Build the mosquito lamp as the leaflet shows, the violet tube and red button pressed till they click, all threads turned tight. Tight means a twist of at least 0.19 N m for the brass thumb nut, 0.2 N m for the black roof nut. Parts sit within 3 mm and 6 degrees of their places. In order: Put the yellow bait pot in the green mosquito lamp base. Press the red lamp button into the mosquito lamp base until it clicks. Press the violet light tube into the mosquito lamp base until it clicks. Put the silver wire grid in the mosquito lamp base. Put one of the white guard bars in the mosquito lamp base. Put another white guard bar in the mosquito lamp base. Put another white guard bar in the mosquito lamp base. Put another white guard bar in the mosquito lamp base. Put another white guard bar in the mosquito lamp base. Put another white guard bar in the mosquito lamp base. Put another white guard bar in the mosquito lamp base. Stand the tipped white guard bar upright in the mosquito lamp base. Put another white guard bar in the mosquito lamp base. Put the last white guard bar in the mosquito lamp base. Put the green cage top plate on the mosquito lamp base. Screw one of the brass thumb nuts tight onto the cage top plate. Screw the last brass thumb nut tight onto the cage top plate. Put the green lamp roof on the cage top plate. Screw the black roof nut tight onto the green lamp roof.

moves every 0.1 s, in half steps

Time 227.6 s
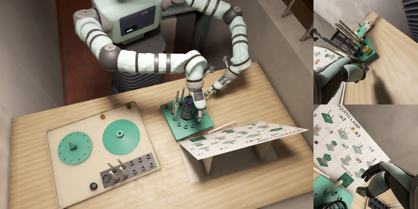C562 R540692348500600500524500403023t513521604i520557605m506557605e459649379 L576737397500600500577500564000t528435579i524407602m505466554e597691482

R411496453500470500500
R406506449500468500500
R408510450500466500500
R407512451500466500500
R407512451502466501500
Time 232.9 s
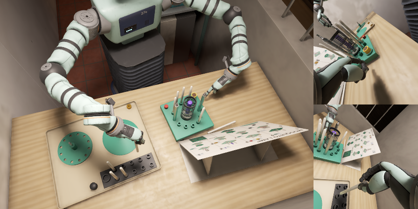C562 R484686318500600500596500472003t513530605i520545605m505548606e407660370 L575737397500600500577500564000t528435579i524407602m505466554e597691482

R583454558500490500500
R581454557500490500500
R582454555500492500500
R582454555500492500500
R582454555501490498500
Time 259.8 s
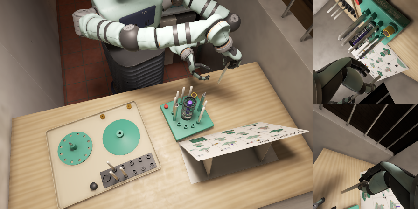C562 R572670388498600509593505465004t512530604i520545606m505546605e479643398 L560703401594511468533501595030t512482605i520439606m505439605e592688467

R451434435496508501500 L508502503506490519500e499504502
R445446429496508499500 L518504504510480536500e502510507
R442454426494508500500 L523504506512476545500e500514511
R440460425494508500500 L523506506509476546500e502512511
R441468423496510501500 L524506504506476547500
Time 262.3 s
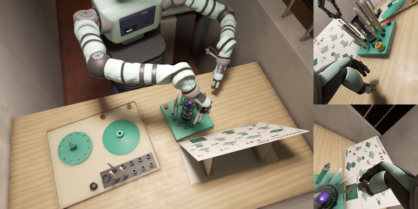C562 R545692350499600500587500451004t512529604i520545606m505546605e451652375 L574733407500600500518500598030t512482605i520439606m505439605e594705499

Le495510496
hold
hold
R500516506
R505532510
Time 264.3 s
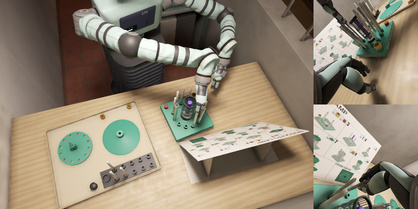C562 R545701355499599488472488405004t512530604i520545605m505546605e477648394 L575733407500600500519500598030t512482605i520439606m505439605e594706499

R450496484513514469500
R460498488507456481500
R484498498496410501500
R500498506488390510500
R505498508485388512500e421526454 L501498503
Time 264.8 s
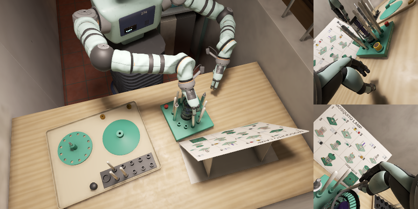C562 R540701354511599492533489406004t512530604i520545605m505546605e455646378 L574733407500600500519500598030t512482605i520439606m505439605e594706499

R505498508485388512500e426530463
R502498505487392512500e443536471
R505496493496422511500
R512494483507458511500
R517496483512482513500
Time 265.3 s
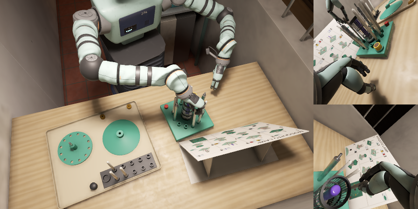C562 R542701352504600495587494450004t512530604i520545605m505546605e445652372 L574733407500600500519500598030t512482605i520439606m505439605e594706499

R517498487513494511500
R509498493
R501498498502500501500
hold
hold
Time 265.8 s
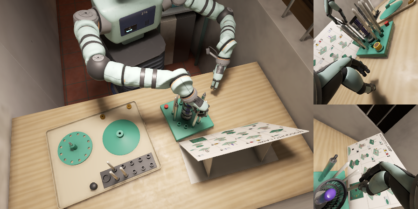C562 R544701351500600500587500452004t512530604i520545605m505546605e450654374 L574733407500600500519500598030t512482605i520439606m505439605e594706499

hold
hold
hold
hold
R495502502t501505499m500498499
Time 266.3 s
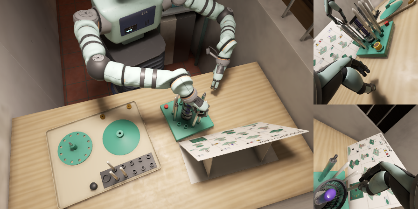C562 R544701351500600500587500452004t512530604i520545605m505546605e450654374 L574733407500600500519500598030t512482605i520439606m505439605e594706499

R495508502t501509497i499497498m500496498
R497510501t501509497i499496498
R497508501t501509497m500495498
hold
hold
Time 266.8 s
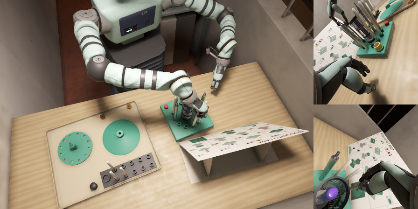C562 R544704351500600500587500451002t513531604i520545605m505546605e450656373 L574733407500600500519500598030t512482605i520439606m505439605e594706499

hold
R497496501
hold
hold
hold
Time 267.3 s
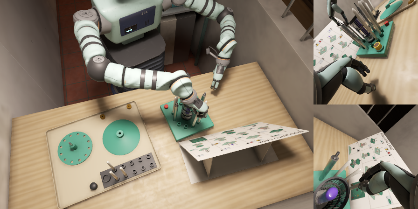C562 R544704351500600500587500451002t513531604i520545605m505546605e450656373 L574733407500600500519500598030t512482605i520439606m505439605e594706499

hold
R497496501500502500500t500508498i499496499
R497496501500504500500t500503499i500498500m500498499
Rt500499500i500501500m500501500
R495498502500502500500
Rt500499500i500502500m500502500
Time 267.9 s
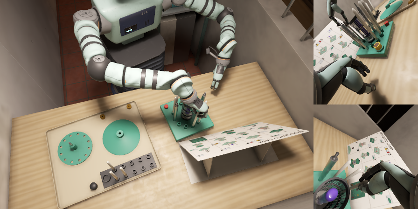C562 R544704351500600500586500450005t513529604i520546605m505547606e450655374 L574733407500600500519500598030t512482605i520439606m505439605e594706499

R497496501t500498500i500503500m500502500
R497492501500498500500t500496500i500504500m500504500
R497484501500496500500t500492500i500510500m500509500
R496470501t500494500
R491456497m500505500
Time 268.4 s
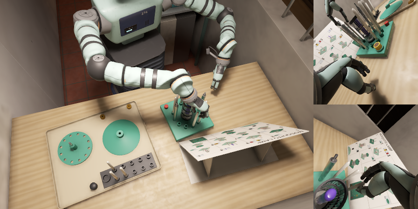C562 R544701351500600500587500451020t513523604i520555605m505556605e450654374 L574733407500600500519500598030t512482605i520439606m505439605e594706499

R477446487
R458446474
R438468460
R421492448e440500485
R415504442
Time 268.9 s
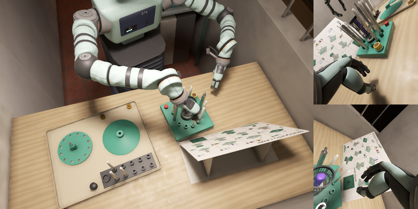C562 R532692342500600500587500451023t513522604i520557605m505557606e439650371 L574733407500600500519500598030t512482605i520439606m505439605e594706499

R413508441
R415510442
R417508442
R415508441
R414508443
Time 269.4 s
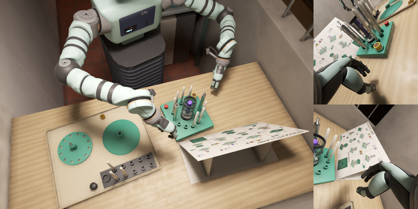C562 R508695325500600500587500451023t513522604i520557605m505557606e422655369 L574733407500600500519500598030t512482605i520439606m505439605e594706499

R416510444
R417510442
R417508442e474514501
R417508442e480512501
R418508445e487518500
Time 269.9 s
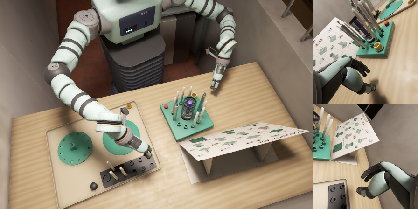C562 R485698308500600500587500451023t513522604i520557605m505557606e411659369 L574733407500600500519500598030t512482605i520439606m505439605e594706499

R423508449e496518499
R435508457e503514499
R448506466
R464506476
R478506486
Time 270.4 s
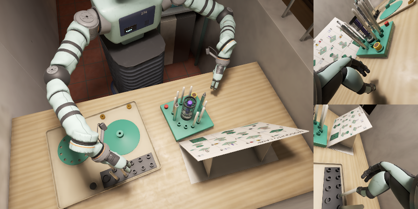C562 R469701297500600500587500451023t513522604i520557605m505557606e410663369 L574733407500600500519500598030t512482605i520439606m505439605e594706499

R489504496
hold
hold
hold
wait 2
R502496505
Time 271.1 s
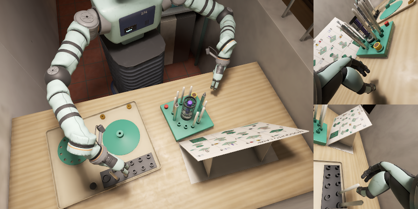C562 R467702296500600500587500451023t513522604i520557605m505557606e410663369 L574733407500600500519500598030t512482605i520439606m505439605e594706499

hold
hold
hold
R499516502
R501534503
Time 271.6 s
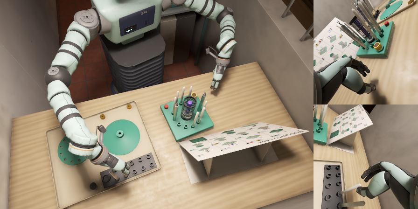C562 R468705296500600500587500451023t513522604i520557605m505557606e410664369 L574733407500600500519500598030t512482605i520439606m505439605e594706499

R501536504
R499528504
R499512504
hold
hold
Rt500503500i500497500m500497500
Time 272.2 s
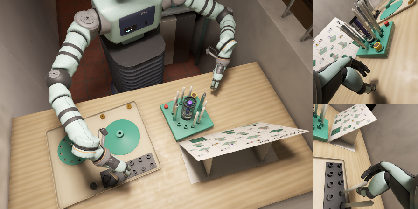C562 R468710296500600500587500451023t513522604i520557605m505557606e410667369 L574733407500600500519500598030t512482605i520439606m505439605e594706499

Rt500505500i500495500m500494500
Ri500495500
Rt500504500i500495500m500494500
Rt500503500i500495500m500494500
Rt500503500i500495500m500494500
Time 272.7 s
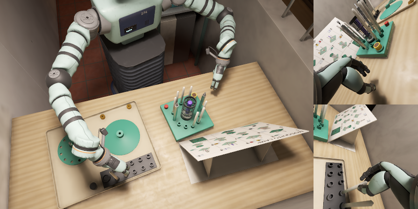C562 R468710296500600500587500451008t513528604i520549606m505548606e410667369 L574733407500600500519500598030t512482605i520439606m505439605e594706499

Rt500504501i500494500m500494500
Rt500499500i500494500m500498499
Rt500502499i500498499m500498498
Rt500503498i499500499m500498498
R499494502t500505499i499500499m500497499
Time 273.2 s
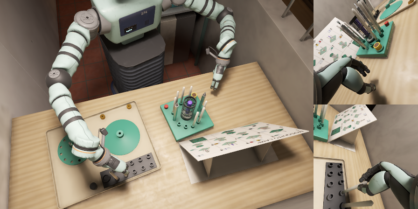C562 R468710296500600500587500451004t513529604i520544605m506546605e410667369 L574733407500600500519500598030t512482605i520439606m505439605e594706499

R501472504
R504448508500498500500
R517436517500494500500
R534436529500490500500
R553452547500482500500
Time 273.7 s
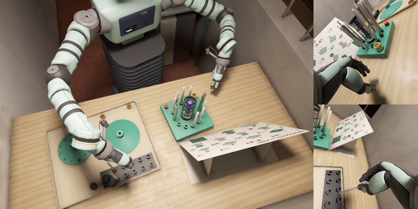C562 R474696300500600500590500456004t513529605i519544605m506546606e411662369 L574733407500600500519500598030t512482605i520439606m505439605e594706499

R570468559500478500500e522482497
R577478564500476500500e529486496
R579480565502476501500e535494498
R579480565503476499500e539494499
R578482567501476498500
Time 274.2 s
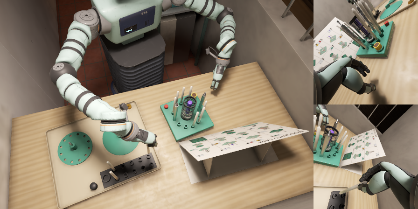C562 R496691317500600500597500478004t513529605i519544605m506546606e418658368 L574733407500600500519500598030t512482605i520439606m505439605e594706499

R578480567500476500500
R579482565500476500500
R579480565501476498500
R577482564501476498500
R577480564501476498500
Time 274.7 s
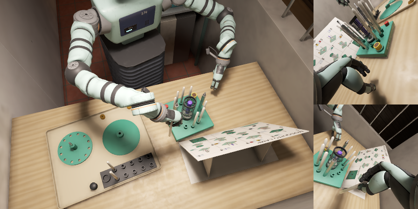C562 R518687335500600500600500501004t513529605i519544605m506546606e431657369 L574733407500600500519500598030t512482605i520439606m505439605e594706499

R575480563500478500500
R571484562500478500500e570490517
R565492555500480500500
R545510540501486498500t498503499
R522528523501492498500
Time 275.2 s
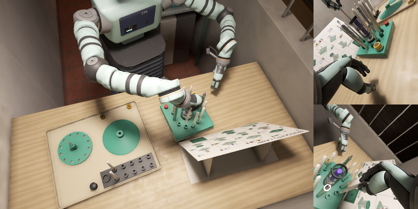C562 R535687348500600501598500518004t513529605i519544605m506546606e448656373 L574733407500600500519500598030t512482605i520439606m505439605e594706499

R505532508
R497526501
R495512502
hold
hold
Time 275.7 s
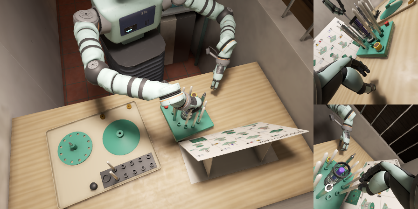C562 R535692349500600501598500519004t513529605i519544605m506546606e447659372 L574733407500600500519500598030t512482605i520439606m505439605e594706499

hold
hold
R497498501
R500508506498500499500
R503524516
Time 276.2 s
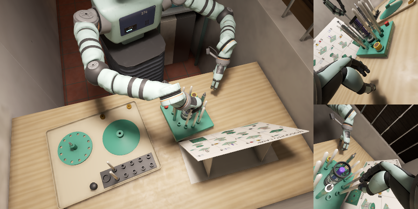C562 R536694350500600500598500519004t513529605i519544605m506546606e447660372 L574733407500600500519500598030t512482605i520439606m505439605e594706499

R503530516498500499500
R501526509
R499518504
R497510503
R491506497504500495500
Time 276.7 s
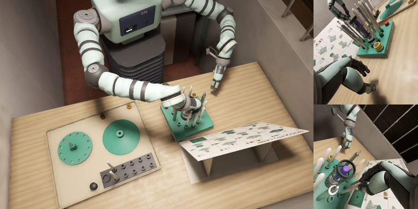C562 R536700351501600500598500519004t512529605i519544605m506546606e446663371 L574733407500600500519500598030t512482605i520439606m505439605e594706499

R480502484511500487500
R475502480516506486500
R479502482514518490500t501504499
R487502489510544495500e465488492
R492502493509580503500
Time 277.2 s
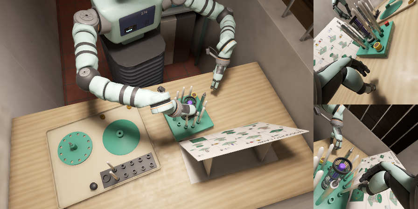C562 R533701347510599509599491492003t513529605i519544605m506546606e438665369 L574733407500600500519500598030t512482605i520439606m505439605e594706499

R494500498511602510500
R496498501511610510500
R498498499511612510500
R499498497511614510500
R515498495506588519500
